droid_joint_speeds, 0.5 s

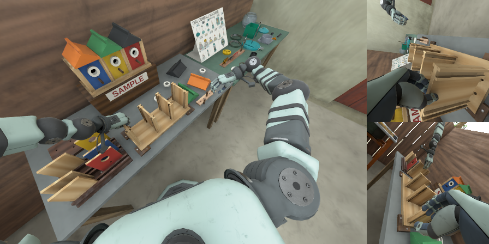R joints 98 54 35 44 -57 -82 -64, 521 -374 964, 6 34 -94, 14 93 34, 24, tips 13 21 104, 18 58 106, 3 58 105, -10 58 102. L joints 138 30 20 124 2 11 -93, 491 137 950, 40 15 -90, -34 94 0, 4, tips 14 -34 104, 19 -51 105, 4 -51 105, -9 -32 49. Torso joints 726. Base. Camera 117 -25 1446, 50 -19 -85, -35 -94 0

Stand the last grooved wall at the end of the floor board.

[0.00, 0.00, 0.00, 0.00, 0.00, 0.00, 0.00, 0.70, 0.000, 0.000, 0.000, 0.000, 0.000, 0.000, 0.000, 0.000, 0.000, 0.000, 0.000, 0.000, -0.07, -0.03, 0.01, 0.03, 0.01, 0.20, 0.09, 1.00, 0.000, 0.000, 0.000, 0.000, 0.000, 0.000, 0.000, 0.000, 0.000, 0.000, 0.000, 0.000, 0.000, 0.000, 0.000, 0.000]
